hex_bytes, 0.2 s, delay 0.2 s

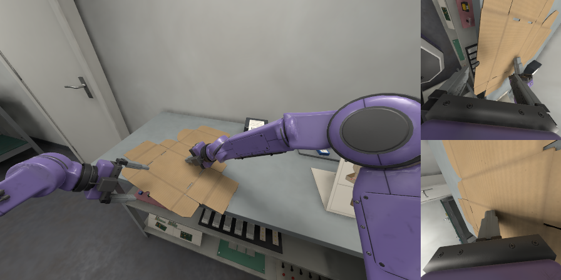R -94 438 442, -66 63 41, 54 77 -33, 0. L -238 387 284, 57 71 42, 35 -67 65, 94. Base. Camera 455, 0 60 80, 100 0 0

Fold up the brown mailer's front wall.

7968277CB800800800FFF8147F87F781E7D181A000800800800
